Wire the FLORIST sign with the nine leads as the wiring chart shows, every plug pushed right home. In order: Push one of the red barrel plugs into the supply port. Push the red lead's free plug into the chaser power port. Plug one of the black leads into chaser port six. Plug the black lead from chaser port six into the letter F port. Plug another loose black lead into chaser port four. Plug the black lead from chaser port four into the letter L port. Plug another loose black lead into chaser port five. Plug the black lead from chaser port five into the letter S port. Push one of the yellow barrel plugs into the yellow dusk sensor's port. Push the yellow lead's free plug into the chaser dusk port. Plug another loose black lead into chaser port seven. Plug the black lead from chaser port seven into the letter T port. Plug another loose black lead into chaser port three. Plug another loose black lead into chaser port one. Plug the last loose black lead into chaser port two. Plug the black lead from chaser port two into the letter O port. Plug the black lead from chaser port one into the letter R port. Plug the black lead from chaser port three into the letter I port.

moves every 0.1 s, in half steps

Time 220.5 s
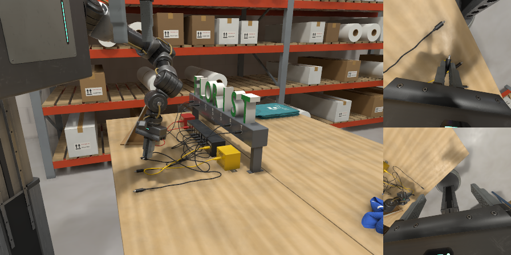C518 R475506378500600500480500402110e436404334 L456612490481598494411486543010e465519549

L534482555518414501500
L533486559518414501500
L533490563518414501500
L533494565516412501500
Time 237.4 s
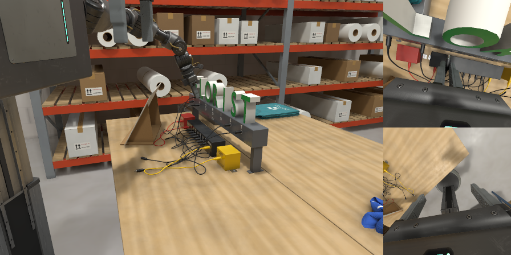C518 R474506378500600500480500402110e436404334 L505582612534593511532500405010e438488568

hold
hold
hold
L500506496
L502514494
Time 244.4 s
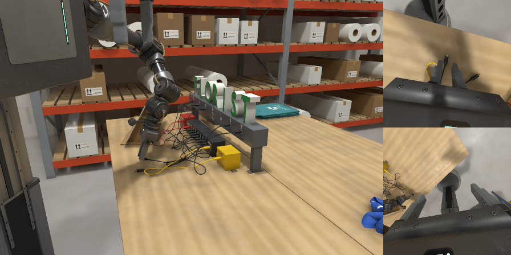C518 R475506378500600500480500402110e436404334 L446622503466593489468500595022e454518556

hold
L500500500500500500500
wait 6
L500500500
hold
hold
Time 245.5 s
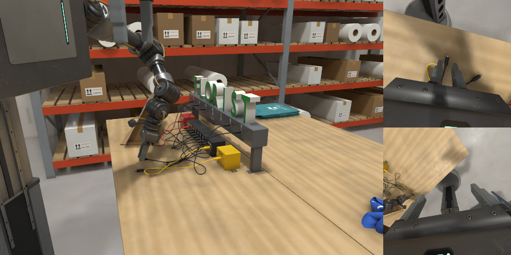C518 R474506378500600500480500402110e436404334 L446622503466593488468500595022e454519556

L498506500
L496514500
L494524500500502500500
L492532499
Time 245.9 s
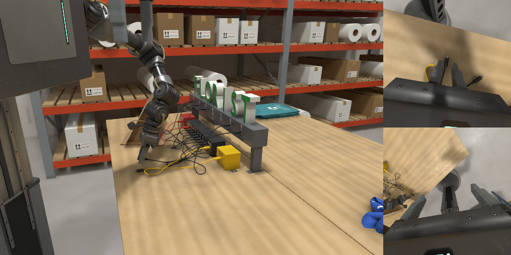C518 R474506378500600500480500402110e436404334 L445625503466593488468500595022e454520555

L492538497
L494542500
L496536500
L498528500
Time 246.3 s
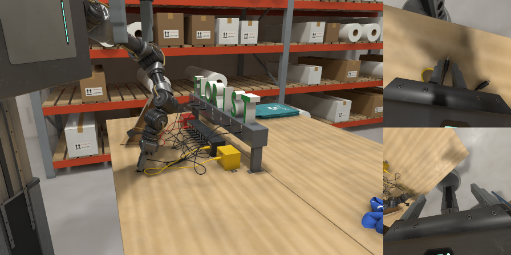C518 R474506378500600500480500402110e436404334 L444633503466593488469500595022e454525553

L498518500
L500512500
hold
hold
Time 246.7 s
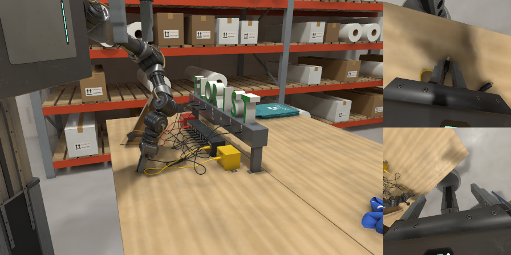C518 R474506378500600500480500402110e436404334 L444635503466593488469500595022e454527552

L500500500
L500500500500500500478
hold
hold
hold
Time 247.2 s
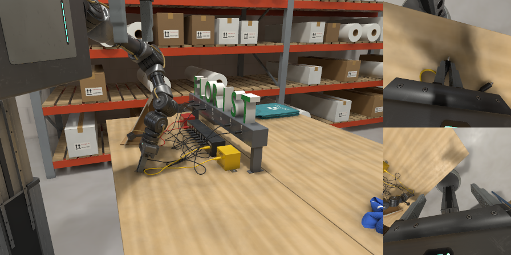C518 R474506378500600500480500402110e436404334 L444635503466593488469500595011e454527552

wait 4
L500494500
L500484500
L500466500
L500450502502498498500
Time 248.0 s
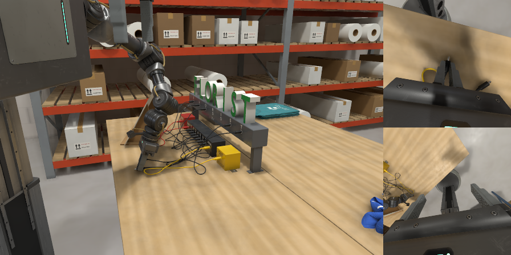C518 R475506378500600500480500402110e436404334 L444632503466593488469500595011e454525553

L507430509504492498500
L512412519508482499500
L525400534514466497500
L536396549521450494500
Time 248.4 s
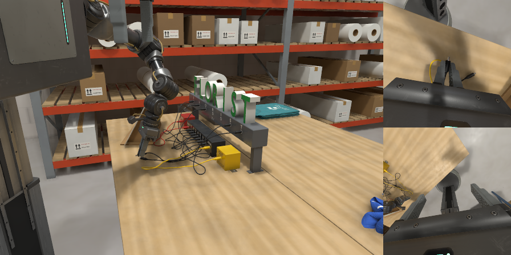C518 R475506378500600500480500402110e436404334 L447616507469595490457496590011e452513559

L545396562523436492500
L550396570525424490500
L554396575525418490500
L554400575523416488500
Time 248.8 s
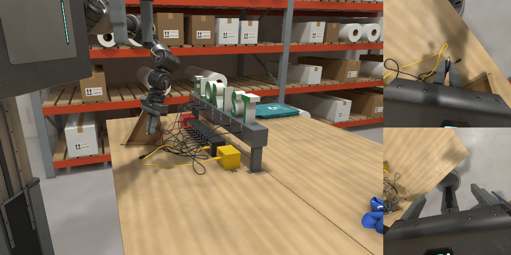C518 R475506378500600500480500402110e436404334 L455598518479597493424488564011e442494566

L548412572519416488500
L538428569517416485500
L527450566515414485500
L515470563513414483500e441450507
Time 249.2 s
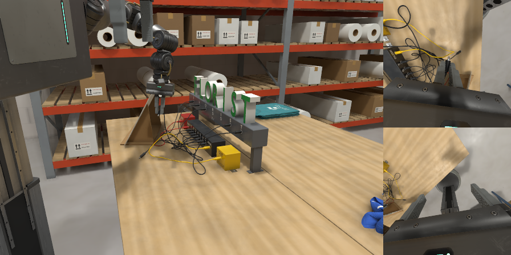C518 R474506378500600500480500402110e436404334 L464581533492600497400492504011e431480569

L505486561509412483500e439458505
L501494558506414480500
L509498561504414480500
L522498568502414480500
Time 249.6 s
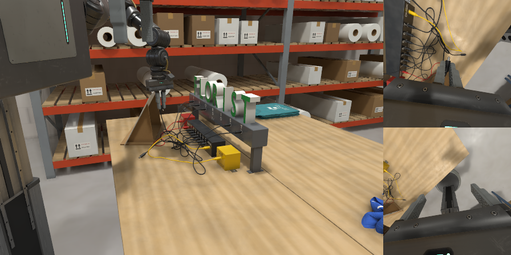C518 R474506378500600500480500402110e436404334 L465579545505600501416505447011e420472570

L546498576500414478500
L570498580496416478500
L589498586494416477500
L603498591490416475500
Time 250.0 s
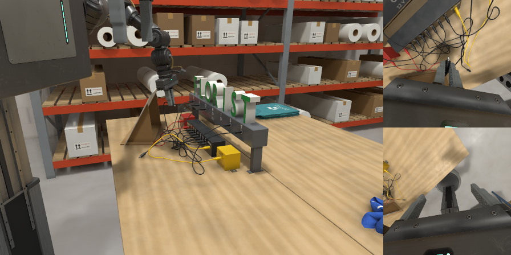C518 R474506378500600500480500402110e436404334 L477579561518598506461513409011e418472570

L609498593488418475500
L609498591488424475500
L604502583488434477500
L597504570490448481500
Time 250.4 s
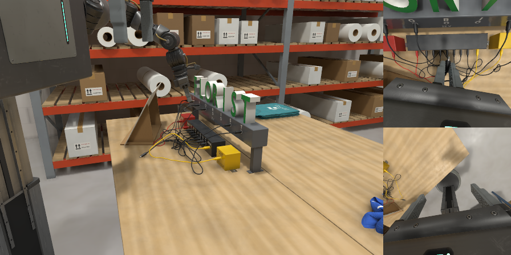C518 R474506378500600500480500402110e436404334 L498579579530595510514506401011e426478570

L580508553493464487500
L565510536495478492500
L545510520
L527506508500498498500
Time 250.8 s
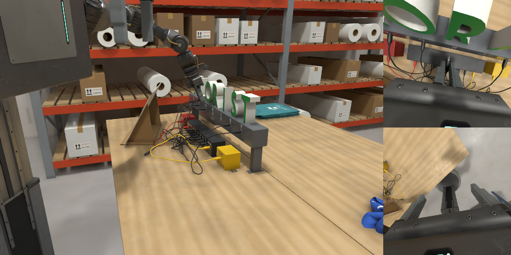C518 R475506378500600500480500402110e436404334 L512581588534593511532500405011e435485569

L512502503
hold
hold
hold
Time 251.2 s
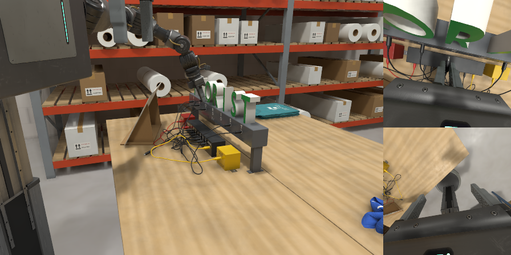C518 R474506378500600500480500402110e436404334 L513581588534593512532500405011e436486568

hold
L502506498
L504514496
L507526493
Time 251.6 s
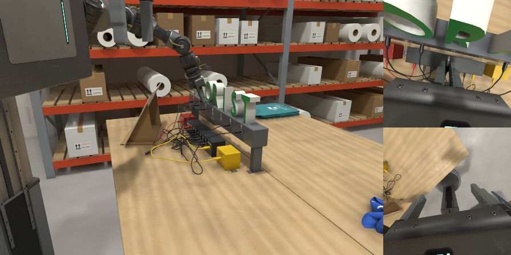C518 R474506378500600500480500402110e436404334 L513582588534593511532500405011e437487568

L509538489
L513548487
L515550489
L515546491
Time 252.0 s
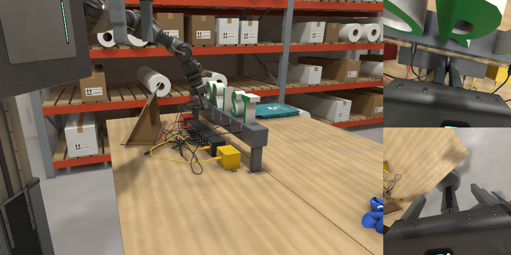C518 R474506378500600500480500402110e436404334 L516591586534593511532500405011e442491567

L512540495
L510528497
L510520499
L512510503
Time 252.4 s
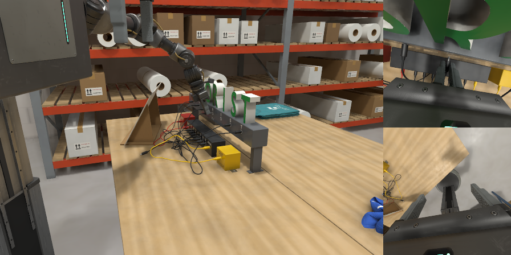C518 R475506378500600500480500402110e436404334 L518597585534593511532500405011e445496565

L514506503
L516502505
L516500505
L520502506
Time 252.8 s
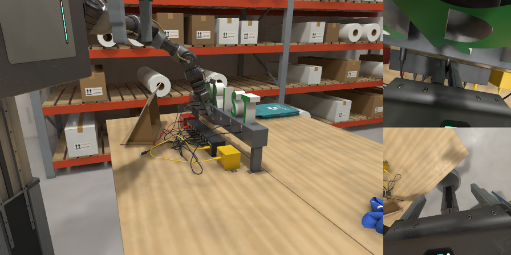C518 R474506378500600500480500402110e436404334 L520598586534593511532500405011e448498564

L524502506
L526502506
L527502508
R506502502 L526502506
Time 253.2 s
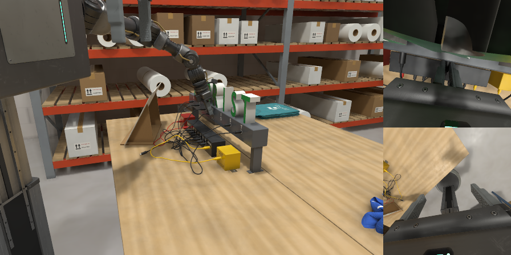C518 R474506378500600500481500402110e436404334 L522598586533594511532500405011e450499563

L524502506
hold
hold
hold
L514502503
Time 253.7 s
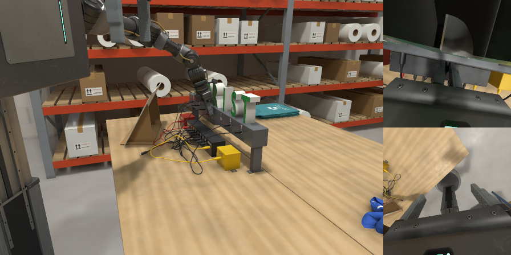C518 R473506378500600500481500402110e436404334 L522598586532594511532500405011e451499563

L508502501502498494512
L506502499
L506502499
L500502500
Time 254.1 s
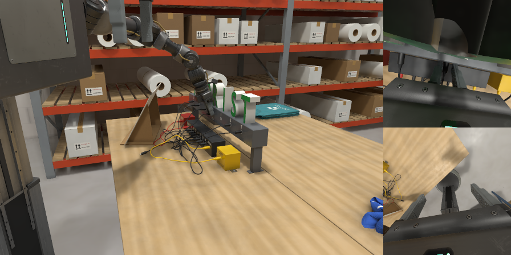C518 R474506378500600500480500402110e436404334 L523598586534593512532500405022e449498563

L500502502
hold
hold
hold
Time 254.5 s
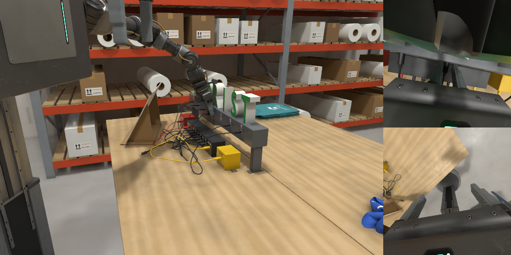C518 R474506378500600500480500402110e436404334 L523598586535593512532500405023e449498563

hold
hold
L498492500
L496484498
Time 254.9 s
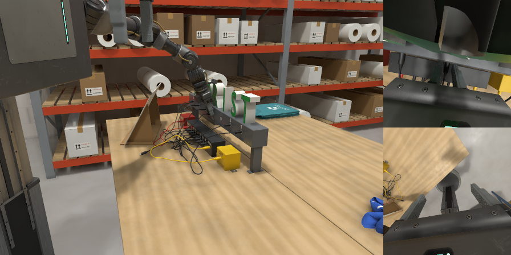C518 R474506378500600500480500402110e436404334 L522598586534593512532500405023e449498564

L488470497
L479460492498502500500
L465452487498506502500
L457450482496512502500
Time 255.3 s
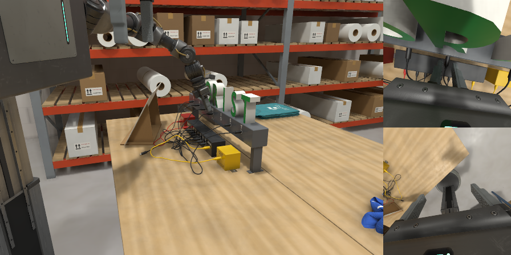C518 R475506378500600500480500402110e436404334 L518591585535593511531500405023e443492566

L451462480492526503500
L449480480486542505500
L454502478482558504500
L458518478478570500500
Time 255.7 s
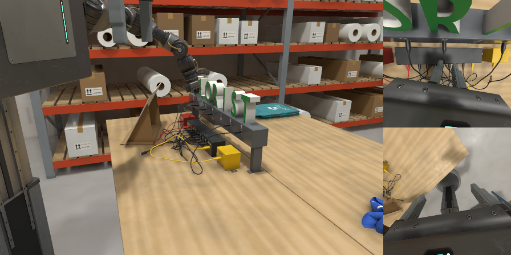C518 R474506378500600500480500402110e436404334 L509586581533594495506493400023e436486568

L460526479476576494500
L458526478475576490500
L458524476475576484500
L458524470476576480500
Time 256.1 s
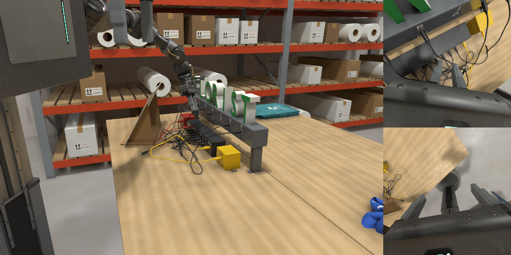C518 R474506378500600500480500402110e436404334 L501591577528589464455479413023e439491568

L457526458480572478500
L457530442485570483500
L458536422491570485500
L460542404495570490500e533518487
